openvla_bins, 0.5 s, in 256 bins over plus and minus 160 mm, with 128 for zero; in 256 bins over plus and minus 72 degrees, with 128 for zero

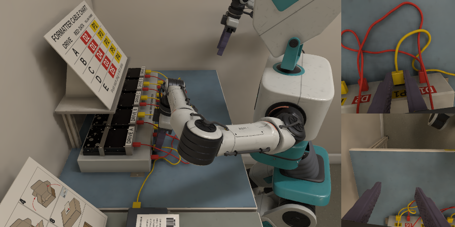R 243 -315 1276, -25 76 61, -14 59 -79, 70. L -48 121 984, -23 78 58, -1 59 -80, 23. Base. Camera 722, -1 -80 -60

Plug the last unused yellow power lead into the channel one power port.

128 128 128 128 128 128 139 122 128 128 128 127 128 0 128 128 128
